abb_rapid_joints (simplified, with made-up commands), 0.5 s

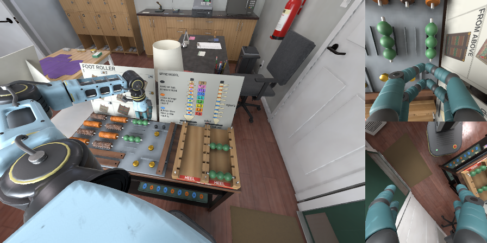R joints 122 84 -91 132 113 -110 -29, 316 -301 315, 0 0 -100, 16 99 0, 112, tips 19 -66 131, 19 66 131, -19 66 131, -19 -66 131. L joints 83 90 -95 106 -96 75 41, 407 463 103, 7 3 -100, 91 40 7, 0, tips 19 4 131, 19 -8 131, -19 -5 131, -19 7 131. Torso joints 665. Base. Head 33 49. Camera 118 43 603, 55 36 -75, 55 -84 0
T_ROB_R: MoveAbsJ [121.7,84.3,-91.5,131.7,113.2,-109.7,-29.4], v10, fine, tool0;
T_ROB_R: g_MoveTo 111.7;
T_ROB_R: Set_thumb [18.6,-65.8,131.2];
T_ROB_R: Set_index [18.6,65.7,131.2];
T_ROB_R: Set_middle [-18.6,65.7,131.2];
T_ROB_R: Set_ring [-18.6,-65.7,131.2];
T_ROB_L: MoveAbsJ [82.5,90.1,-94.7,105.9,-96.4,75.0,40.7], v10, fine, tool0;
T_ROB_L: g_MoveTo 0.0;
T_ROB_L: Set_thumb [18.7,4.5,131.2];
T_ROB_L: Set_index [18.6,-8.0,131.1];
T_ROB_L: Set_middle [-18.6,-5.2,131.4];
T_ROB_L: Set_ring [-18.6,7.3,131.5];
Set_torso [665.2];
Set_base [0.0,0.0,0.0];
Set_head [33.2,48.7];

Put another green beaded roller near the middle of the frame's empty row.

T_ROB_L: MoveAbsJ [81.1,92.2,-94.3,97.1,-92.8,75.0,25.2], v100, fine, tool0;
T_ROB_L: g_MoveTo 35.6;
T_ROB_L: Set_thumb [18.7,26.3,131.3];
T_ROB_L: Set_index [18.6,-25.7,130.9];
T_ROB_L: Set_middle [-18.6,-25.9,131.2];
T_ROB_L: Set_ring [-18.6,26.1,131.3];
Set_base [0.1,-0.2,0.0];
